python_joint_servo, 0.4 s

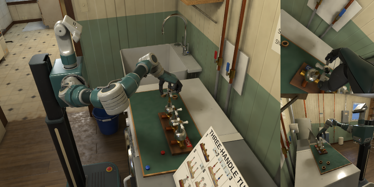R joints 121 50 -107 114 -103 71 -115, 545 -131 207, 1 0 -100, 100 3 1, 65, tips 15 7 125, 24 87 125, 6 87 125, -10 43 55, -22 41 51. Torso joints 637. Base. Camera 296 -1163 903, 8 83 -55, 99 -13 -6
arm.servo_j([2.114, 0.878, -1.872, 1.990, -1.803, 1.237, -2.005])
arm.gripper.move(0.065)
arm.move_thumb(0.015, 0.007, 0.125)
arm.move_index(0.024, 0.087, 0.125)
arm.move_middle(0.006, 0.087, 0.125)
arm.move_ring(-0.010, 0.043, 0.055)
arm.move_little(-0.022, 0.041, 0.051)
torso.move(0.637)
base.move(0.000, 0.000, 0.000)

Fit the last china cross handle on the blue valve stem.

arm.servo_j([2.085, 0.884, -1.915, 2.017, -1.861, 1.192, -1.966])
arm.gripper.move(0.050)
arm.move_thumb(0.015, 0.018, 0.124)
arm.move_index(0.023, 0.080, 0.125)
arm.move_middle(0.006, 0.081, 0.124)
arm.move_ring(-0.010, 0.043, 0.056)
